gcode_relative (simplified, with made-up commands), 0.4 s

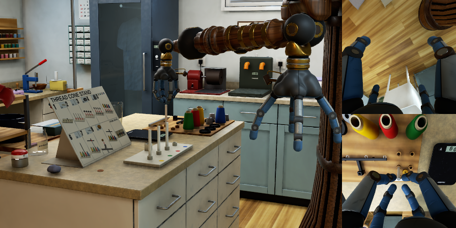R 733 -422 1015, 0 0 -100, 84 54 0, 28, tips 0 -23 178, 23 0 179, 0 24 178, -23 0 179. L 150 747 1098, 0 0 -100, 0 -100 0, 195, tips 0 110 179, 110 0 179, 0 -110 179, -110 0 179. Base. Camera 248 2052 1376, 18 -97 -17, -98 -18 0

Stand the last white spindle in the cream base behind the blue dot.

T1 G91 G1 X0.8 Y0.1 Z-33.4 A0.0 B0.0 C0.0 S27.7
